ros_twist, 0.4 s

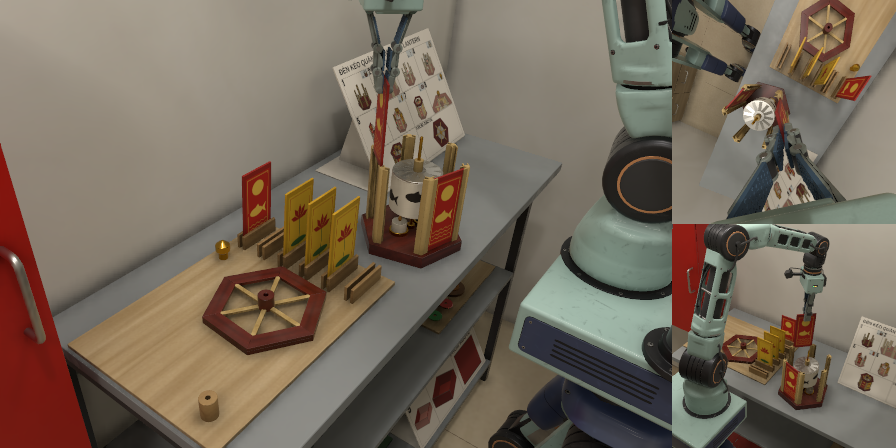R 484 -94 1149, 0 0 -100, 72 70 0, 4. Base. Camera -48 745 1501, 50 -67 -55, -79 -61 4

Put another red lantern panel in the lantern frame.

twist: {linear: {x: 0.000, y: 0.000, z: -0.101}, angular: {x: 0.00, y: 0.00, z: 0.00}}
gripper: {position: 0.000}
cmd_vel: {linear: {x: 0.000, y: 0.000}, angular: {z: 0.000}}
